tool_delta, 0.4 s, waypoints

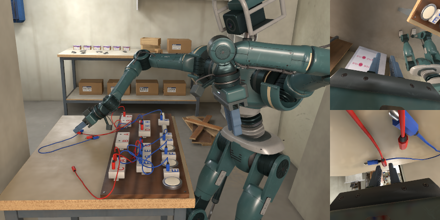R -393 542 1323, -77 64 4, -4 1 -100, 22. L 188 290 740, 26 97 4, -18 1 98, 26. Base. Camera 1432, 1 31 95, 100 -3 0

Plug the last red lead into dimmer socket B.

R505516501494496495500 L500500500 B500500500
